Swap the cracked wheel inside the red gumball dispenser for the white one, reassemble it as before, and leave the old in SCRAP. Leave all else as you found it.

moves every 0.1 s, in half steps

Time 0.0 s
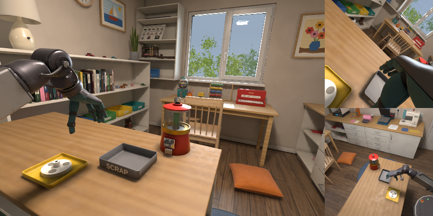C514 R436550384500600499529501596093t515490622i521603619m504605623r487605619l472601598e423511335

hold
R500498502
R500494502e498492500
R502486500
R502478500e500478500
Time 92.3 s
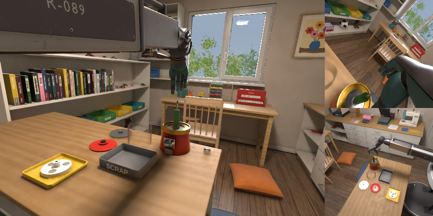C514 R515525434500600500516500599088t515492622i521595622m504594623r488595619l472595602e503476384

R527538494t500511500i500491502m500489500r500490500l500500501
R512536497t500509500i500491501m500489500r500490500l500497501
R504522499t500509500i500490501m500489500r500489500l500494502
Rt500509500i500490500m500495500r500495500l500492503
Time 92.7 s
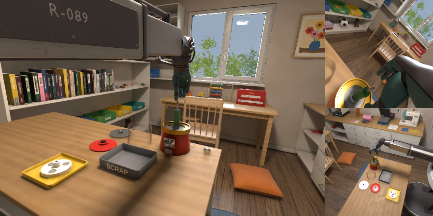C514 R518531433500600500516500599063t515503622i521583623m504580623r488582619l472591603e506481383

Rt500511500i500496500m500496500r500495500l500495502
Rt500510500i500498500r500497500l500496502
Rt500508500m500499500r500497500l500494502
R500500502t500502500i500496500m500498500l501493502
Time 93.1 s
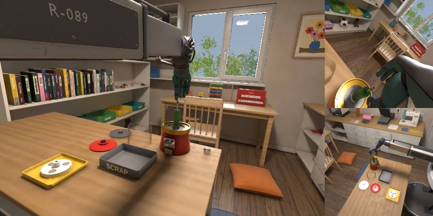C514 R518531433500600500516500599049t515515622i521580623m504578623r488579619l472583606e506481383

Rt500498500i500501500m500499500l501500500
Rt499500500i500499500l500499500
Rt500502500i500498500l500498500
R502510500t500511498i499493499m500497499
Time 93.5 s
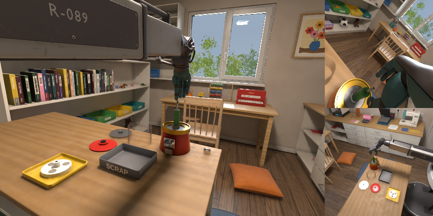C514 R518531434500600500516500599047t515515622i521577623m504577623r488579619l472580606e506481384

R502524500t500501500i500502500m500501500l500503500
R500544502t500499500i500501500m500501500l500501500
R500558502t500498500i500503500l500498501
R500562500l500498501
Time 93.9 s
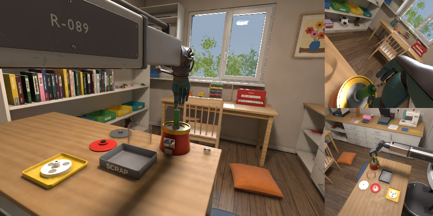C514 R518541434500600499516501599045t515517622i521577623m504578623r488579619l472580607e506488384

R500556500t500501500i500497500m500499500r500498500l500502500
R500544500t500504500i500494500m500495500r500495500l500499500
R500530500t500508500i500491500m500492500r500492500l500496501
R502514502t500510500i500490500m500490500r500490500l500491501
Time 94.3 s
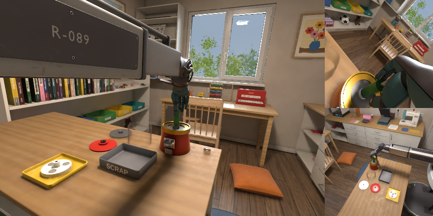C514 R518549434500600499516500599033t515523622i521570623m504572623r488572619l472578607e506497383

R502504502t500510500i500495500m500489500r500489500l500490501
Rt500508500i500495500m500495500r500495500l500492500
Rt500502500i500496500m500496500r500496500l500494500
Rt500502499m500499499r500495500l501493500
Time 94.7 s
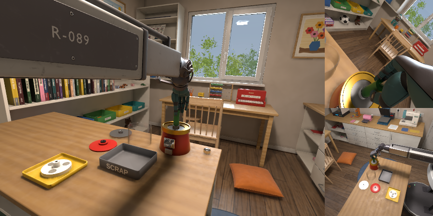C514 R518550434500600500516500599022t515528622i521565623m504565623r488564620l472568608e506497384

Rt501511496i500493498m500496498l501494500
Rt501515495i500492498
Rt501514495m501496498l500498500
Ri499491498m501494498r500498500l500497500
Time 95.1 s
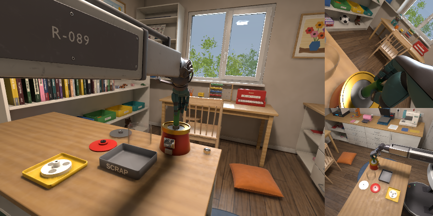C514 R518550434500600500516500599019t516530621i522564623m504566622r488560620l473562608e506497384

Rt501513496
R500496500r500499500
R500484500
R500466500
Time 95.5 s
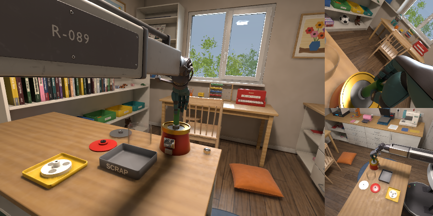C514 R518547434500600499516500599019t516530621i521564623m504565623r488558620l473560608e506496383

R502440500
R502418500
R500402500
R500396500t501516495i500490498m500493498
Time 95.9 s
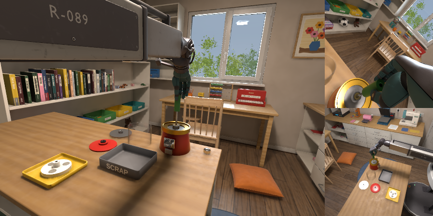C514 R518529434500600500516500599019t515530621i521564623m504565623r488559620l473560608e506482383

R502396500t501518494i499489498
R504404499t502520493i499487497m500492498
R508428492
R516460482t502520492m501492497
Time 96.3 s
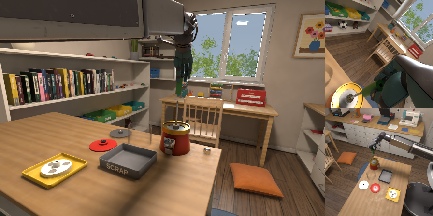C514 R519512432500600500516500599018t516530621i521564623m503565623r488559620l473560608e506466383

R532502468
R543534455
R550556448
R555566442t501516494i500490497m501493497
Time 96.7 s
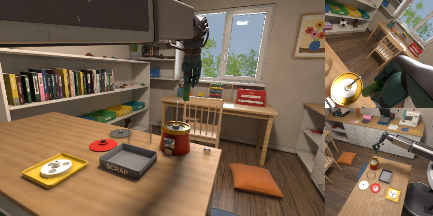C514 R526518424500600500516500599018t516531621i521564623m504565623r488559620l473560608e513470375

R555572442t500513496i500492498m501494498
R553574443
R548580448t501514495i499491498m500493498
R543586455t501513495
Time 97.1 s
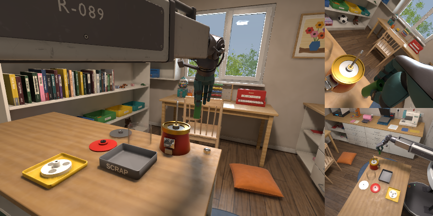C514 R538536411500600500516500599019t515530621i522564623m504565623r488559620l473560608e522483364

R535592463
R526596471t501515495i499490498m501493497
R520602481t501518494i499489498m501492497
R514602489t502520493i499488497
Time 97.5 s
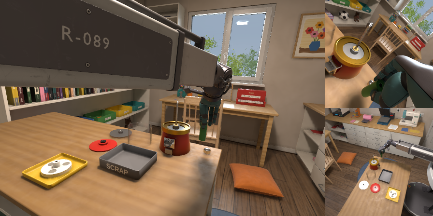C514 R543557405500600500516500599019t515530621i521563623m504565623r488559620l473560608e527501359

R507600494t502520492
R504598499
R500578502
R500556500
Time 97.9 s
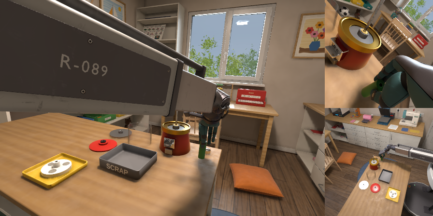C514 R544575405500600500516500599018t516531621i521564623m504565623r488559620l473560608e528518358

R500536500
R500524502t501512496i499492498m500493497
R500512502
hold
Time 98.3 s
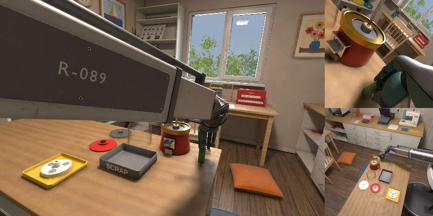C514 R544579405500600500516500599019t516530621i521564623m503564623r488559620l473560608e528522359

Rt501516495i499491498
Rt501518494i499489498m501493498
Rt501514495i500492498m501495498
Rt500505498i500497499m500498499
R500500500t500499500i500501500m499500500
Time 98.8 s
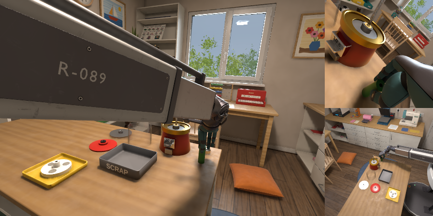C514 R544579405500600500516500599020t516529621i521564623m503565623r488559620l473560608e528522358

Rm500501500r500501500l500501500
Rt500499500i500501500m500501500r500502500l500502500
R500500502i500501500m500501500r500502500
Rt500497500i500503500m500503500r500504500l500504500
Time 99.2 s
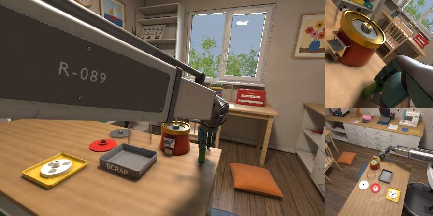C514 R544579405500600500516500599023t516527621i521565623m503566623r488560620l473562608e528522358

Rt500493500i500508500m500507500r500508500l500509500
R500496502t500491500i500510500m501510500r500513500l499515500
R502488500t499492500i500509500m501509500r500511500l500514499
R500474500r500510500
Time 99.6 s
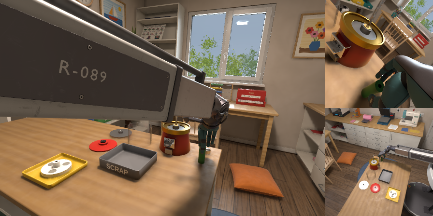C514 R544578405500600500516500599043t515518621i521576623m504577623r488573620l472577607e528521358

R500456500
R500440502i500501500l500502500
R502432500
R500434500
